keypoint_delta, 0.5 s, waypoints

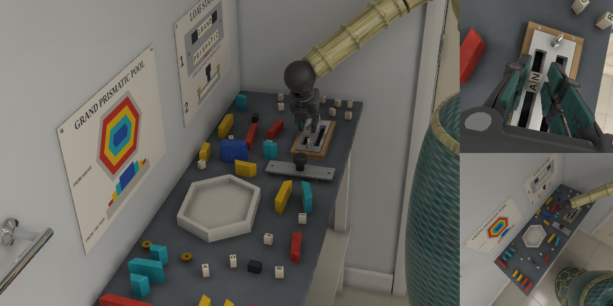R 188 887 1592, 16 87 47, 95 0 -32, 25. Base. Camera 1791, -3 52 85, 100 5 0

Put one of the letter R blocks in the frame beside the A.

R481453523524500502529500472 B500500500
